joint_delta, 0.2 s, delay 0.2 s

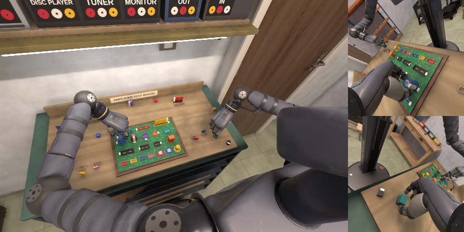R joints 53 55 -63 108 104 -79 -72, 400 -184 52, 0 0 -100, -46 89 0, 23, tips 15 21 125, 15 73 126, 6 43 74, -10 40 66, -21 40 59. L joints 57 50 -54 81 105 -97 -90, 496 278 76, 0 0 -100, 46 89 0, 14, tips 16 -26 124, 15 -65 126, 7 -45 62, -10 -43 56, -22 -42 50. Torso joints 719. Camera 78 252 739, 55 -29 -78, -34 -93 11

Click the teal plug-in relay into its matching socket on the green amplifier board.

R496498498497497503496501t500500500i500500500m500500500r500500500l500500500 L494496498493495506492486t501487497i502512497m500500500r500500500l500500500
